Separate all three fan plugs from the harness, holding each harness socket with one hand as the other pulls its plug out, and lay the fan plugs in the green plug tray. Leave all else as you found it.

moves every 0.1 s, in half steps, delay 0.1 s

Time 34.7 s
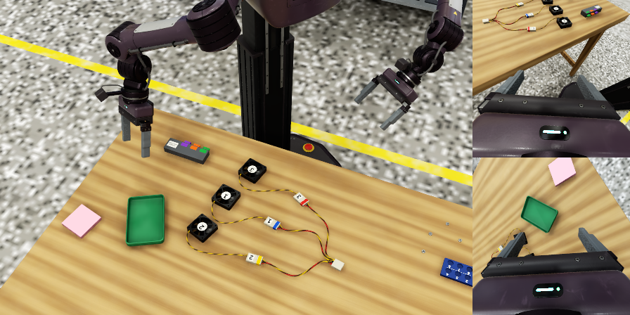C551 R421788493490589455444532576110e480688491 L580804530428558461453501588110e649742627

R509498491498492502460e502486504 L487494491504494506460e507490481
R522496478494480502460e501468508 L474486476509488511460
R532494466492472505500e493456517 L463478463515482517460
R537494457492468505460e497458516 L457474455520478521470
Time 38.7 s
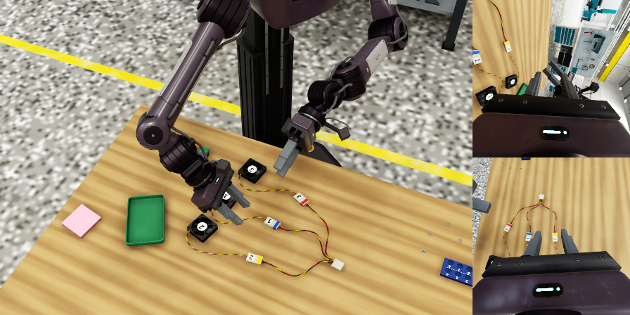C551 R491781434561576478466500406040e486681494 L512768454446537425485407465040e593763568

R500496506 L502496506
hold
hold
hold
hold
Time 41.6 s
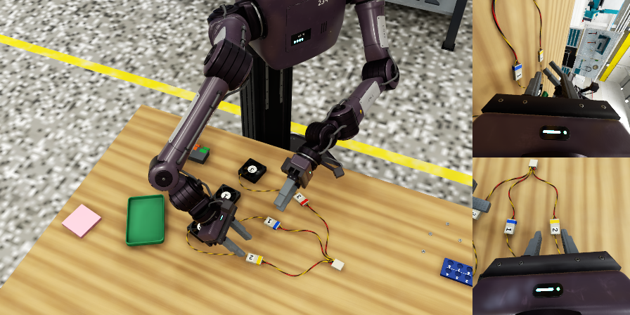C551 R491819435561576478466500406040e486718494 L512805454446537425485407465040e593800568

R504508496500500500496
R507516491
R511522487500502500500 L500498502
R509526489
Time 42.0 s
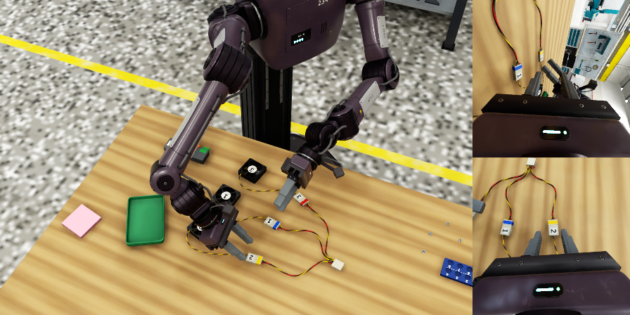C551 R492821433561576478466500406040e485720493 L512805454446537425485407465040e593800568

R506520494
R504512500
R504506502
hold
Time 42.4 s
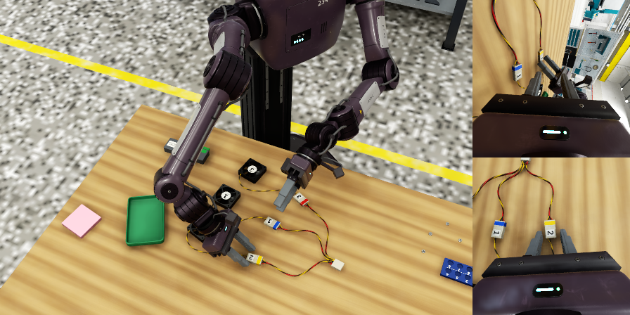C551 R493826431560576478465500406036e485724492 L512805454446537425485407465040e593800568

hold
R500498504500500502464
hold
R500498504500500500500
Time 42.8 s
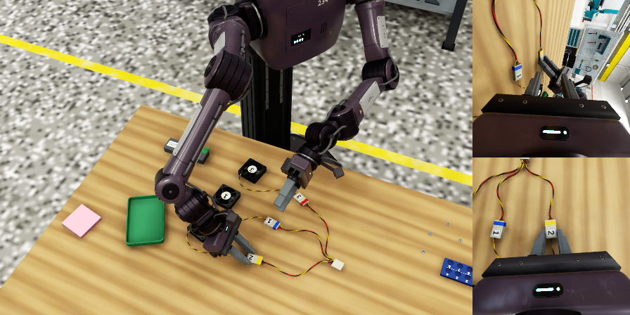C551 R494826431560577478465500406023e485724492 L512805454446537425485407465040e593800568

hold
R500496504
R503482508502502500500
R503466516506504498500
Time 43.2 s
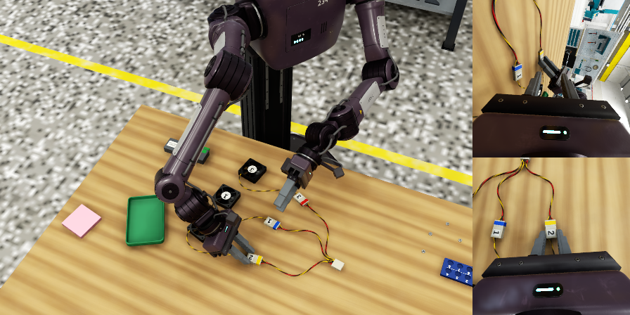C551 R494826432560577478465501406022e485724492 L512805454446537425485407465040e593800568

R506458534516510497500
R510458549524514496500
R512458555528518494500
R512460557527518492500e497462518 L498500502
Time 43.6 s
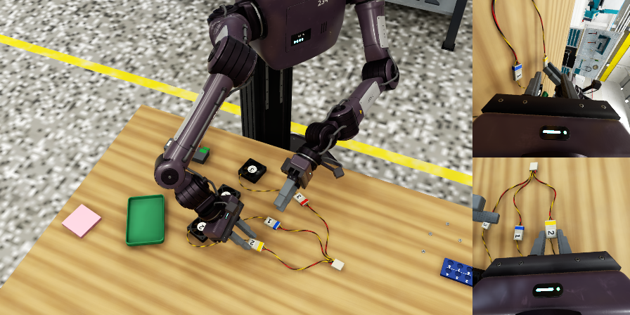C551 R495817439560578483457514411023e488716495 L512805454446537425485407465040e593800568

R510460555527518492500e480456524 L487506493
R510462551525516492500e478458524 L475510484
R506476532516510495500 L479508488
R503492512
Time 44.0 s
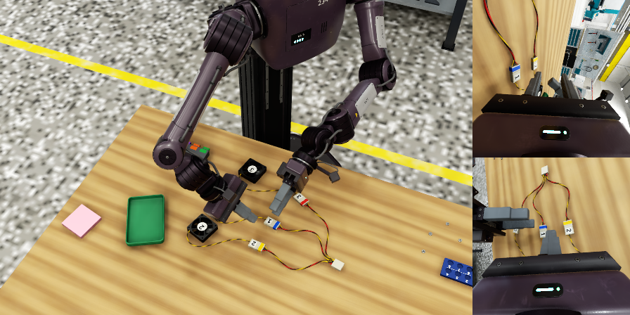C551 R497809450563577489447533422000e486706501 L509807452446537425485407465040e591799566

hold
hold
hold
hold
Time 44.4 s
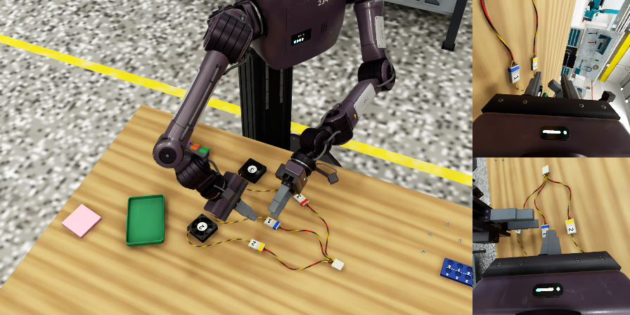C551 R497809450563577490447534422000e486705501 L509807451446537425485407465040e590799566

R496506498492498503536
R493516490484496505500
R491524485477494508500
R491528483471492510500
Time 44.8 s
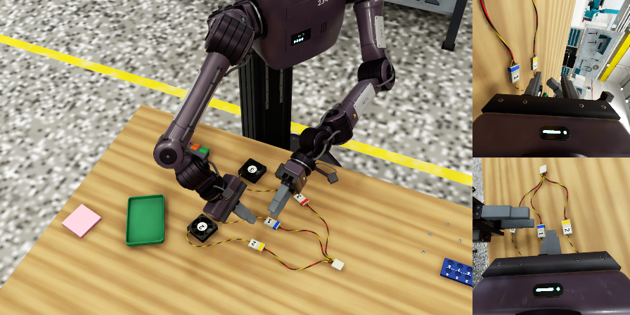C551 R496812449562577485448526419000e487706501 L508807452446537425485407465040e590799566

R489530481469492510500
R493532480471492510500
R503536480478496508500
R515538483488498503500
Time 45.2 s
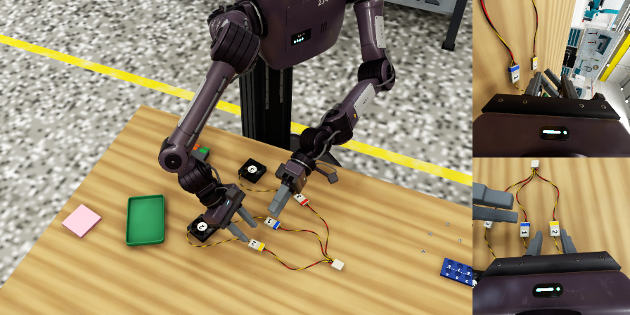C551 R494819444557577472452504413036e490710499 L508807452446537425485407465040e590799566

R515530491
R508518497e509524489
R502508502e516520493
R502504502e514516495
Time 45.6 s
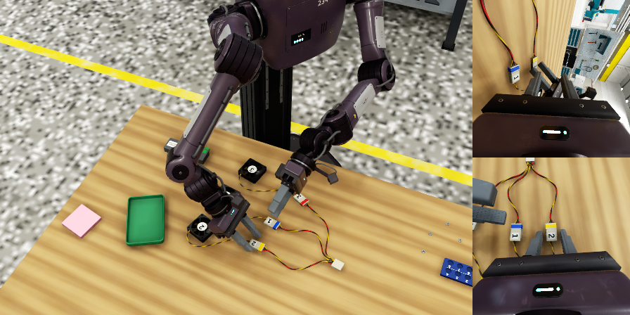C551 R497825441557576470452501412036e492715496 L508807451446537425485407465040e590799566

hold
hold
hold
R500498504498500500464
hold
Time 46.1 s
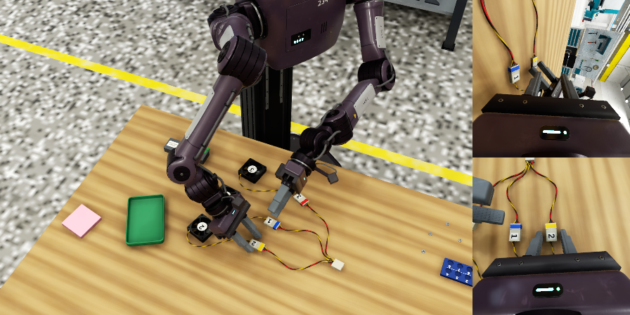C551 R497826441557576470452501412036e493717495 L508807451446537425485407465040e590799566

R500496502
R500496502
hold
hold
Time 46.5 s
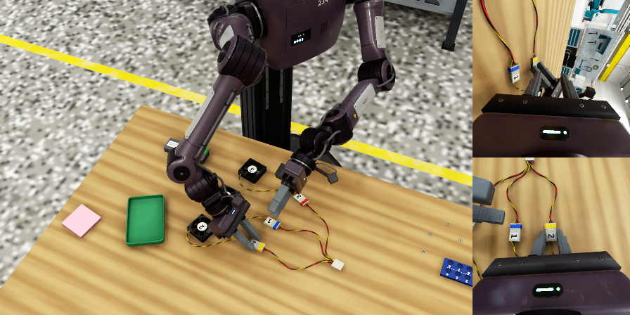C551 R497826441557576469452500412022e493717496 L508807452446537425485407465040e590799566

R500488506504500500500
R501472510508502497500
R501462518514504495500
R504460530523506492500
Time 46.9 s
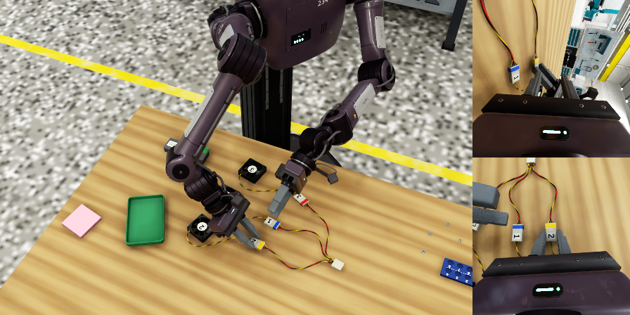C551 R497823442557577471451503413022e494715496 L508807451446537425485407465040e590799566

R505464536529508490500
R505466536531510488500
R504466534531510488500e470482506 L498502502502500500500
R502466534529510490500e459478509 L490508505506502498500
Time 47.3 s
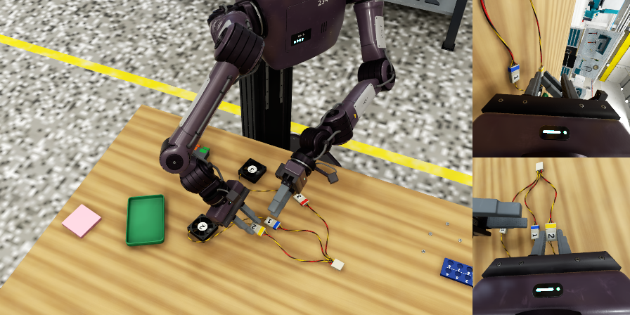C551 R498815448561577483447524419022e491710499 L509807452446537425485407465040e590799566

R504472528523508490500e461482509 L488510507508504495500
R503482520516504493500 L490508507506504496500e497486486
R503490512 L496504504504502498500e501486488
R502494506502500500500
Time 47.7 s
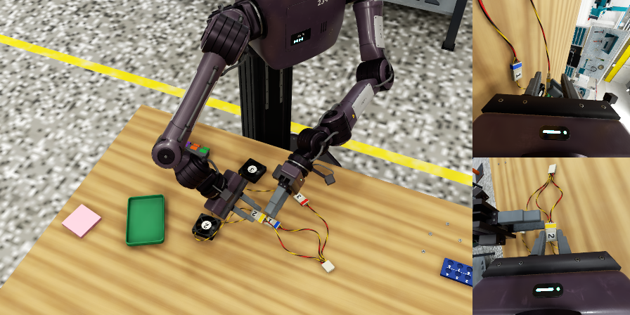C551 R498810454566575493445542428022e485705501 L506809452445542428482410461040e589797564

hold
L500498504
hold
hold
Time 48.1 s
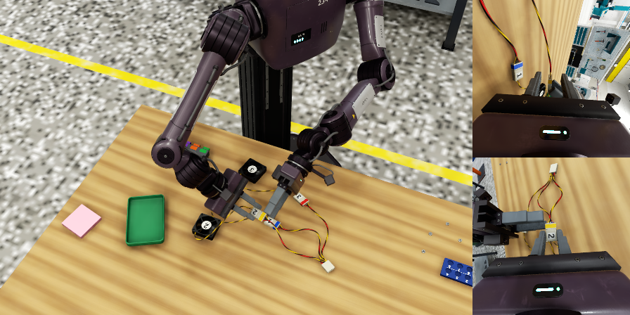C551 R498809454566575493445542428022e485705501 L506810452445543428482410461040e589796563

hold
hold
hold
Le511484487
Le525470480
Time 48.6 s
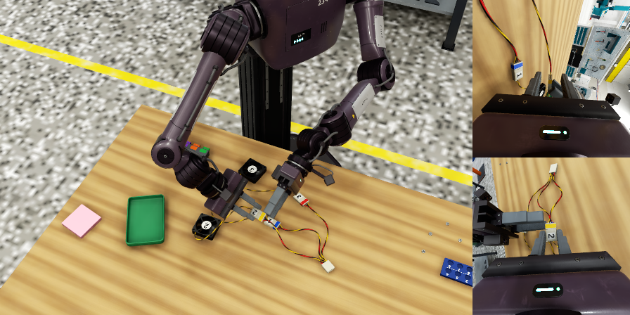C551 R498809454566575493445542428022e485705501 L506810452445543428482410461040e589796563

Le528466478
L500498504e524464478
L492504501e510466479
L482506495498502498500e491476483
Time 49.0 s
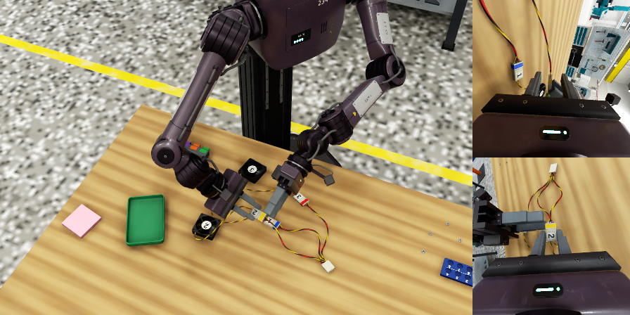C551 R498809454566575493445542428022e485705501 L506810452445543428482410461040e595790559

L481508493
L485506493498502500500
L492504497
L498500500
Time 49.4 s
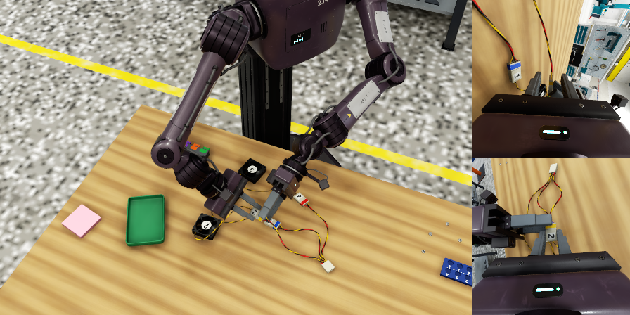C551 R498809454566575493445542428022e485705501 L502812450445542428481410462040e593787557

hold
hold
L500498502500500498460
hold
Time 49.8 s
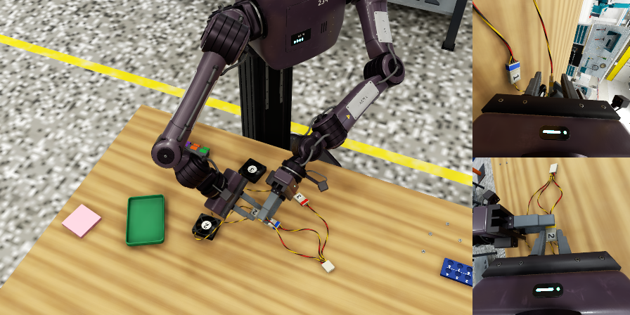C551 R498809454566575493445542428022e485705501 L502812450445542428481410462040e592787557

hold
hold
hold
hold
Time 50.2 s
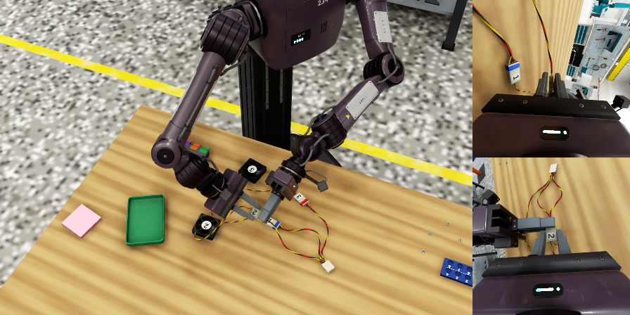C551 R498809454566575493445542428022e485705501 L502812449445543428480410462008e592786556

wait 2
R496498504
R487496511e482500501
R479496518e470494504
R474496522500500500500e470492506
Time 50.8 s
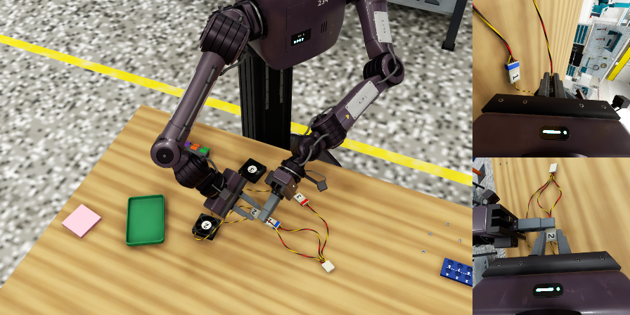C551 R497809455566574493445542428022e484705502 L501812450444542429480410462007e592787556

R468496526e476496504
R464496529e490502501
R460496527504506504500e502502498 L525504488
R461490521498518504500
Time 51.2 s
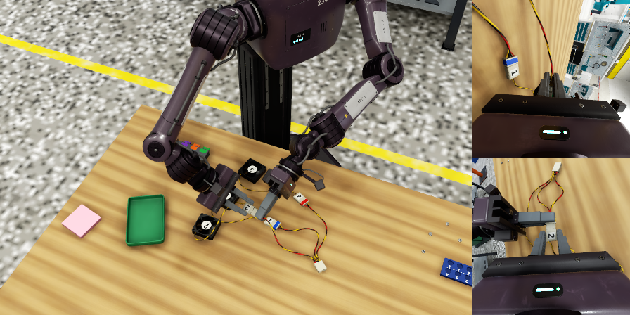C551 R492809459567574492445542428022e480703503 L501812450445543428480410462007e592787556

R457492515496528504500 L502498506
R458494507494532506500 L503500510500506494500
R462498499495534508500 L503502512499510486500
R463500493497536508500 L507504516499516480500
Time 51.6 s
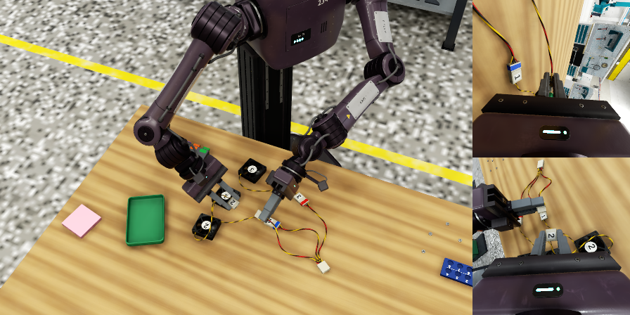C551 R483808461561576479431539439022e481700505 L502812450444544429478410462007e593786556

R463500491497536508500 L509506519498520474500
R463500491494536506500 L510506521498522472500
R463500493494536506500 L508506523498522470500
R464500495497536508500 L510506523498522470500
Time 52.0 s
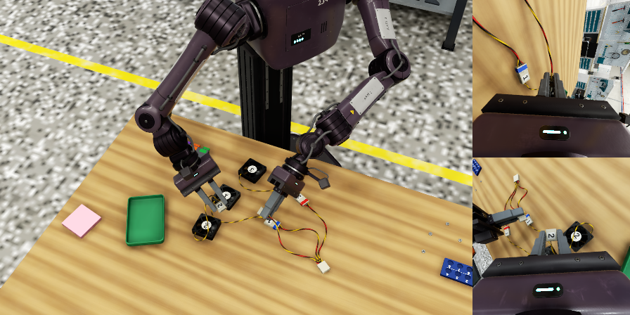C551 R475808459549578461415533459022e483697508 L504814453444553436457416468007e595781554

R462500495497536508500 L510506523496522470500
R461500493497536508500e515492509 L512508523496520470500
R461500493497536508500e517492509 L512506523494520468500
R462500495497536508500 L512506523492520469500
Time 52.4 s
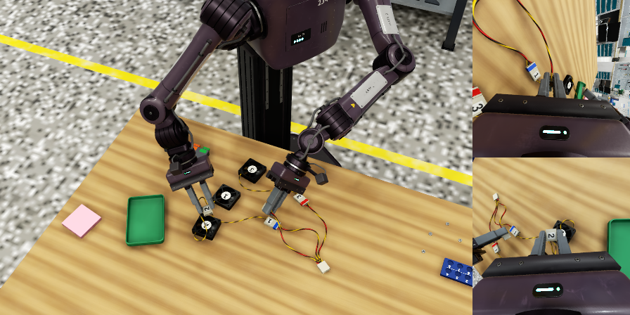C551 R466809457532579448405527484022e486695510 L506816458448564444434428479007e596774551

R460502497497536510500 L512506523490520471500
R460504495499536510500 L514506521486518471500
R462504497501536508500 L516504521484518471500
R460504497501536508500 L514504521484518473500
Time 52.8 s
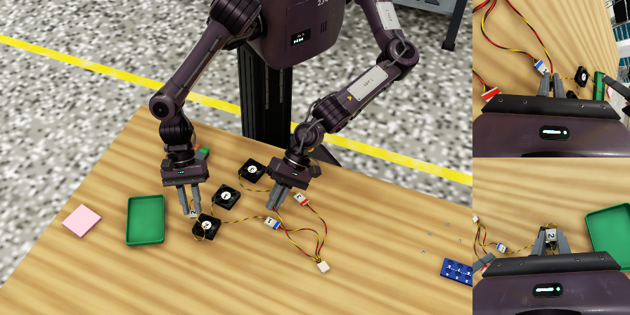C551 R457810455511580441403521510022e492694511 L508818462455571445417444496007e598768549

R458504497499536508500 L512504521484518473500
R458506497501536508500e526510496 L514506521482516471500
R458506499503536510500e528512496 L511508519482514475500
R458506499503536510500 L507512514489512485500
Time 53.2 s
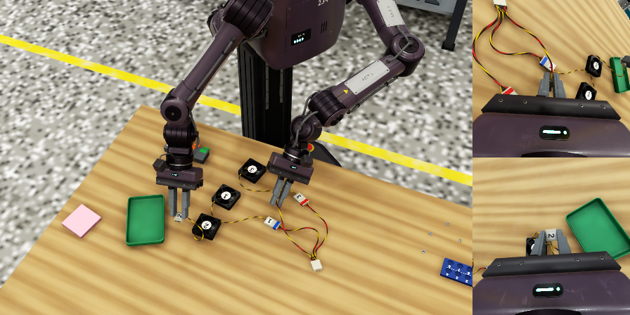C551 R448811454490580441408515536022e498695511 L511819466463572441408464514007e601764549

R460506499503536510500 L505514508495506492500
R458510501503536508500 L504512506498502496500
R458510501503536508500 L500506504498500498523
R458508503503536508500
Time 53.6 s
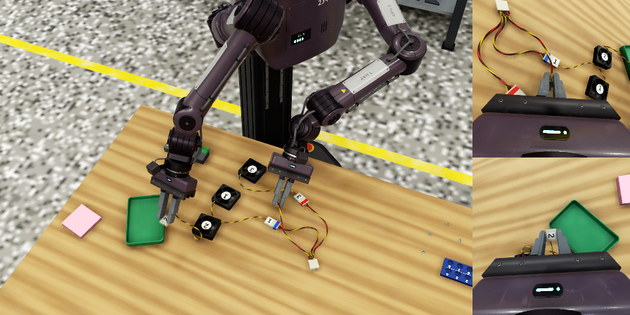C551 R438813453469580448421509560022e504699509 L513822468465572439406473521007e602763549

R460508501503536508500
R460508503503534508500
R466506502503530508500e497522482
R476504504502522506500e495516486
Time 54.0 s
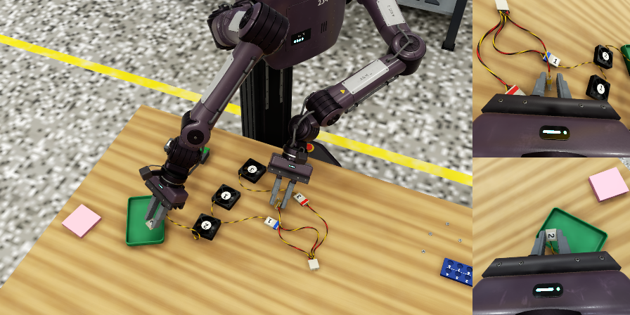C551 R429816453452579461439503580022e506704506 L512823468466571439406473521028e602764549

R486502503502512502500
R494498502500506502500
hold
hold
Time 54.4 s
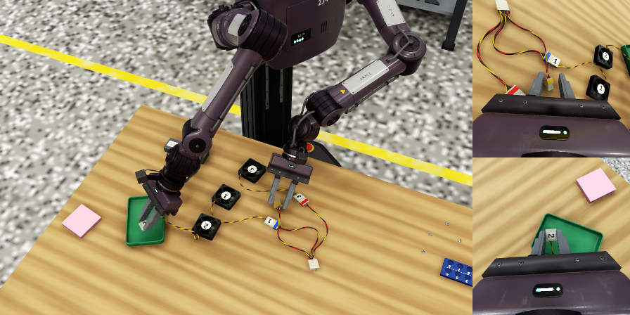C551 R425817453446578468449500586022e505706504 L512823468466572439406473521030e602764549

hold
hold
hold
hold
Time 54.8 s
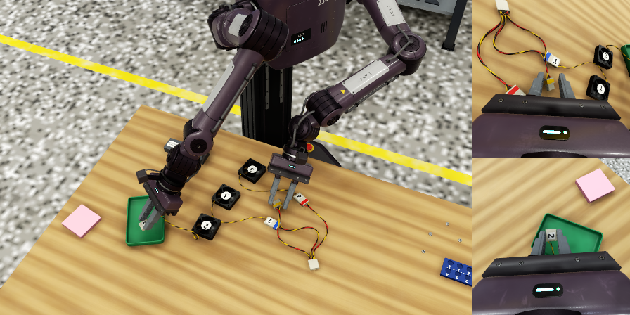C551 R425817453446578468449500586022e506706504 L512823468466571439406473521030e602764549

hold
hold
hold
hold
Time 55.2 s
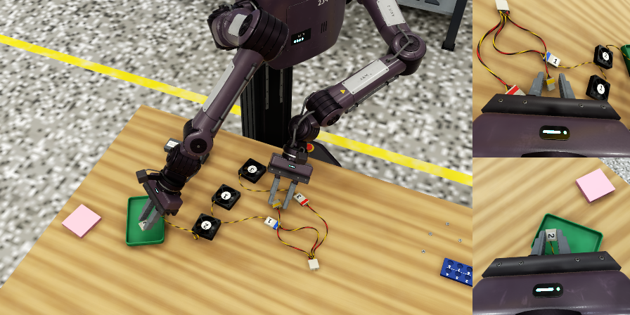C551 R425817453446578468449500586022e506706504 L512823468466571439406473521030e602764549

hold
hold
hold
hold
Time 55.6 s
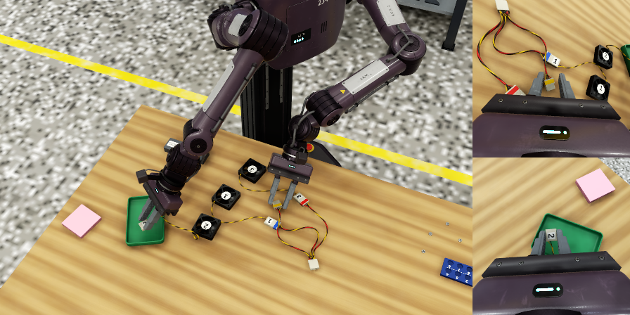C551 R425817453446578468449500586022e506706504 L512823468466571439406473521030e602764549

hold
R498508502500500498500
R494520502502502498500
R494526502
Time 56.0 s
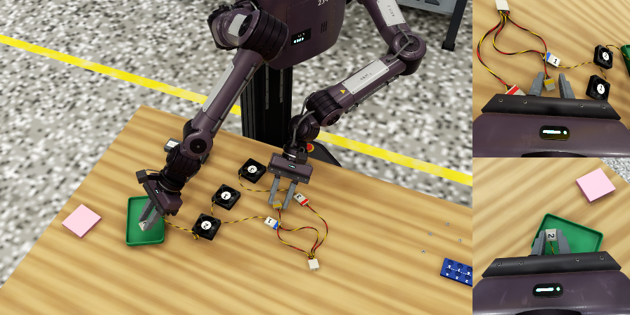C551 R425817453446578468449501586022e505706504 L512823468466571439406473521030e602764549

R496524502500504500500
R498520502
R500512502500500500510
R500504504500500500508
